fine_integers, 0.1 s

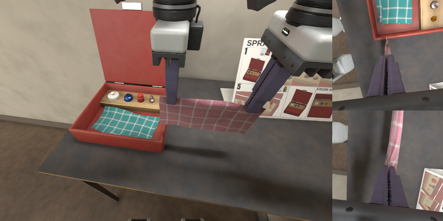R 359 -199 227, 0 -1 -100, 99 -15 0, 3. L 388 -14 227, 0 -1 -100, 99 -15 0, 3. Head 0 48. Camera 149 0 444, 67 0 -74, 0 -100 0
35892,-19936,22737,23814,20446,-84,297,38786,-1398,22687,23761,20480,-81,293,-20,8362

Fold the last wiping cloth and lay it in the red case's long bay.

36432,-15551,22700,23830,20461,21,0,39264,3015,22690,23808,20531,-49,320,-25,8360
